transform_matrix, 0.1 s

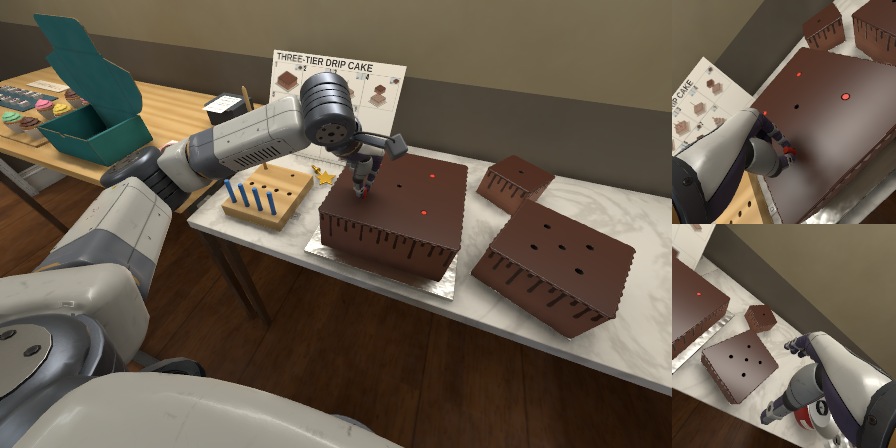R 468 -303 348, 0 0 -100, 100 0 0, 96, tips 15 -12 123, 21 106 124, 4 106 125, -13 107 122, -28 104 102. L 537 127 148, -2 1 -100, -96 27 3, 1, tips 15 -35 125, 16 -57 126, 6 -45 64, -10 -42 58, -22 -42 53. Base. Camera 123 29 506, 62 24 -74, 36 -93 0
right matrix: 0.000 1.000 0.000 0.468 1.000 0.000 0.000 -0.303 0.000 0.000 -1.000 0.348; gripper: 0.096; thumb: 0.015 -0.012 0.123; index: 0.021 0.106 0.124; middle: 0.004 0.106 0.125; ring: -0.013 0.107 0.122; little: -0.028 0.104 0.102
left matrix: -0.266 -0.964 -0.022 0.537 -0.964 0.266 0.013 0.127 -0.007 0.025 -1.000 0.148; gripper: 0.001; thumb: 0.015 -0.035 0.125; index: 0.016 -0.057 0.126; middle: 0.006 -0.045 0.064; ring: -0.010 -0.042 0.058; little: -0.022 -0.042 0.053
base: 0.000 0.000 0.000

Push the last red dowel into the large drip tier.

right matrix: 0.001 1.000 0.000 0.468 1.000 -0.001 0.000 -0.303 0.000 0.000 -1.000 0.348
left matrix: -0.266 -0.964 -0.021 0.536 -0.964 0.266 0.013 0.127 -0.007 0.024 -1.000 0.145; gripper: 0.000; thumb: 0.016 -0.042 0.122; index: 0.017 -0.050 0.123; little: -0.022 -0.041 0.053
